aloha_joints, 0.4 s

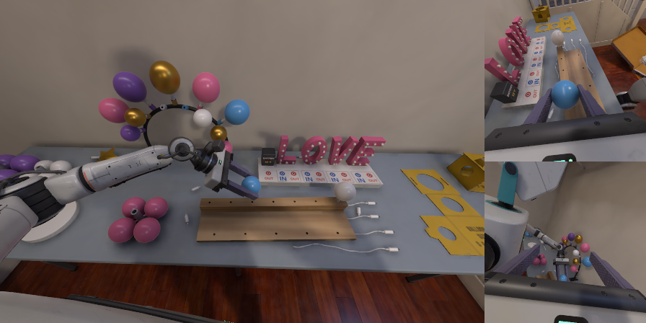R joints 7 42 64 142 -43 85 -20, 241 -210 511, 40 92 -7, 90 -37 25, 128. L joints 55 45 -68 101 -83 49 -43, 474 26 153, 10 -76 -64, -99 -13 -1, 62. Torso joints 386. Base. Head 9 45. Camera 150 12 598, 70 11 -71, 16 -99 0
[0.966, 0.779, -1.191, 1.762, -1.452, 0.863, -0.747, 0.48, 0.124, 0.726, 1.113, 2.480, -0.756, 1.477, -0.346, 1.00, 0.386, 0.000, 0.000, 0.000, 0.157, 0.787]

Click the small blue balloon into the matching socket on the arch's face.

[1.053, 0.970, -1.120, 1.899, -1.397, 0.928, -0.878, 0.44, 0.121, 0.721, 1.113, 2.481, -0.757, 1.480, -0.348, 1.00, 0.387, 0.000, 0.000, 0.000, 0.156, 0.787]
